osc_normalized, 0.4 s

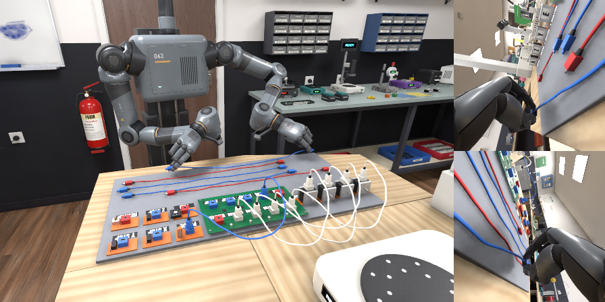R 376 -125 47, -13 -70 -71, 85 -45 28, 0, tips 14 36 122, 24 58 124, 6 44 64, -13 42 57. L 495 368 50, 22 68 -70, -96 2 -28, 0, tips 14 -34 123, 24 -57 125, 6 -44 65, -13 -41 57. Base. Camera 1139 -344 444, -80 44 -41, 49 87 -1

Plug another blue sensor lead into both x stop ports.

[0.007, 0.016, 0.051, 0.000, 0.000, 0.000, 1.00, -0.008, 0.005, -0.002, 0.000, 0.000, 0.000, 0.000, 0.006, -0.005, 0.000, 0.000, 0.000, -0.004, -0.017, 0.045, 0.000, 0.000, 0.000, 0.99, 0.000, 0.000, 0.000, 0.000, -0.007, 0.000, 0.000, -0.006, -0.002, -0.001, -0.006, -0.006, 0.000, 0.000, 0.000]
